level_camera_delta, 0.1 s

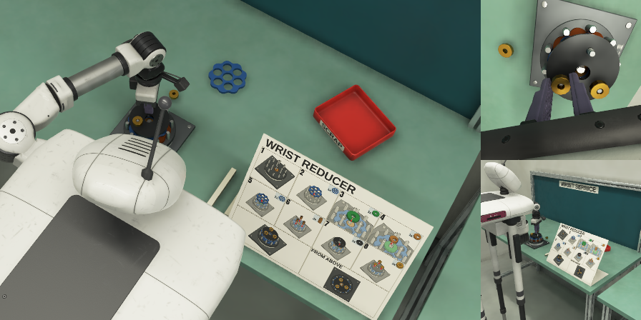R -99 1686 1066, 0 100 0, -10 0 -99, 24. Base. Camera 1791, 7 88 48, 100 -7 0

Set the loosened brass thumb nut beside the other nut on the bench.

R500499500500463500476 B500500500
